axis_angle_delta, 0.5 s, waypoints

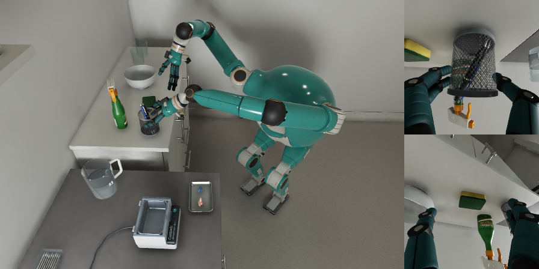R 455 -422 928, 44 -12 -89, 27 96 0, 126, tips 0 -75 146, 12 74 147, -12 74 147. L 644 -294 878, 54 -61 -57, 75 67 -1, 72, tips 0 47 145, 12 -42 144, -12 -42 144. Camera 1052 478 1570, -49 -54 -68, -73 68 0

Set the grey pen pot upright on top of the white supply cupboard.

right position: 0.0 0.0 0.0
left position: 0.1 0.1 -0.9; gripper: 5.7; thumb: 0.0 -1.7 -0.2; index: 0.0 1.2 -0.2; middle: 0.0 1.3 -0.2
